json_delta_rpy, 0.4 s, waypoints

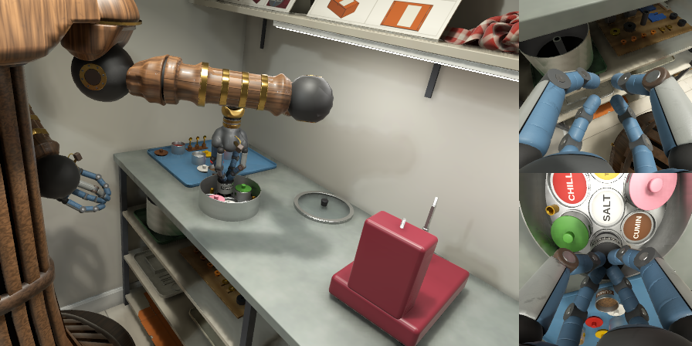R 548 -314 904, 0 0 -100, 0 100 0, 9, tips 0 -13 178, 17 1 179, 0 16 179, -12 0 178. L 350 65 764, 57 -66 -49, -32 -73 60, 29, tips 0 25 178, 24 0 178, 0 -24 178, -24 0 178. Base. Camera -539 -890 1495, 84 35 -42, 43 -89 12

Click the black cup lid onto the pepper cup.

{"right": {"position": {"x": -0.4, "y": 0.2, "z": -18.3}, "rotation": {"roll": 0.0, "pitch": -0.2, "yaw": 0.0}, "grip": 0.00, "thumb": {"thumb_x": 0.0, "thumb_y": 11.8, "thumb_z": -6.8}, "index": {"index_x": -19.9, "index_y": -0.3, "index_z": -11.1}, "middle": {"middle_x": 1.6, "middle_y": -18.2, "middle_z": -10.3}, "ring": {"ring_x": 16.9, "ring_y": -0.1, "ring_z": -10.8}}, "left": {"position": {"x": -0.3, "y": 0.6, "z": -0.9}, "index": {"index_x": 0.3, "index_y": 0.0, "index_z": 0.2}, "middle": {"middle_x": 0.0, "middle_y": -0.3, "middle_z": 0.2}, "ring": {"ring_x": -0.3, "ring_y": 0.0, "ring_z": 0.1}}, "base": {"forward": 0.2, "left": 0.0, "turn_left": 0.0}}
